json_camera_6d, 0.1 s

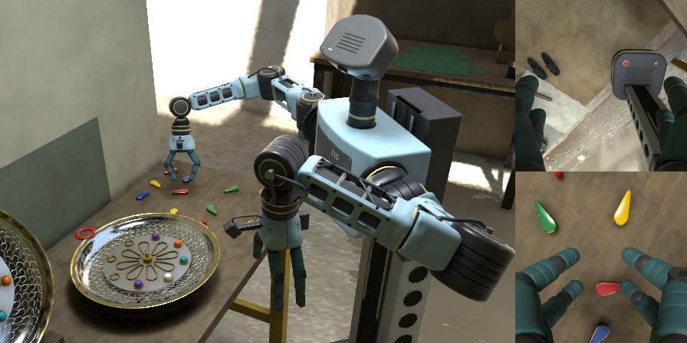R -240 13 1608, 2 98 18, -100 3 -8, 38, tips 19 -27 131, 19 27 131, -19 27 131, -19 -27 131. L 34 177 860, -1 86 50, -27 -49 83, 112, tips 19 66 131, 19 -66 131, -19 -66 131, -19 66 131. Base. Camera 919, 1 -87 -50
{"right": {"position": [-0.240, 0.013, 1.608], "rotation": [0.089, 0.182, -0.979, -0.996, 0.034, -0.084], "gripper": 0.038, "thumb": [0.019, -0.027, 0.131], "index": [0.019, 0.027, 0.131], "middle": [-0.019, 0.027, 0.131], "ring": [-0.019, -0.027, 0.131]}, "left": {"position": [0.034, 0.177, 0.860], "rotation": [-0.963, 0.129, -0.236, -0.269, -0.487, 0.831], "gripper": 0.112, "thumb": [0.019, 0.066, 0.131], "index": [0.019, -0.066, 0.131], "middle": [-0.019, -0.066, 0.131], "ring": [-0.019, 0.066, 0.131]}, "base": [0.000, 0.000, 0.000]}

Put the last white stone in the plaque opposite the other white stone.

{"right": {"position": [-0.231, -0.014, 1.690], "rotation": [0.086, 0.212, -0.973, -0.996, 0.043, -0.079], "gripper": 0.038, "thumb": [0.019, -0.027, 0.131], "index": [0.019, 0.027, 0.131], "middle": [-0.019, 0.027, 0.131], "ring": [-0.019, -0.026, 0.132]}, "left": {"position": [0.034, 0.177, 0.860], "rotation": [-0.963, 0.129, -0.237, -0.269, -0.486, 0.831], "gripper": 0.112, "thumb": [0.019, 0.066, 0.131], "index": [0.019, -0.066, 0.131], "middle": [-0.019, -0.066, 0.131], "ring": [-0.019, 0.066, 0.131]}, "base": [0.000, 0.000, 0.000]}
